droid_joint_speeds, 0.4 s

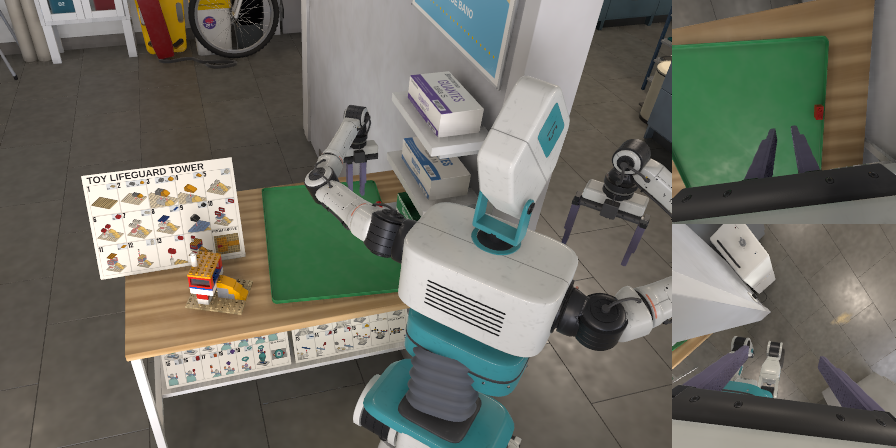R joints 107 42 -65 116 -61 115 -97, 330 -174 303, 0 0 -100, 0 -100 0, 128. L joints 62 63 -43 60 -107 109 37, 453 558 91, -10 -10 -99, 72 -69 0, 27. Torso joints 264. Base. Camera -912 -221 1246, 65 41 -64, 54 -84 2

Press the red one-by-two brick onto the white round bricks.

[0.00, 0.00, 0.00, 0.00, 0.00, 0.00, 0.01, 0.00, 0.20, -0.53, -0.18, -0.45, -0.25, -0.18, -0.16, 0.79, 0.000, 0.000, 0.000, 0.000]
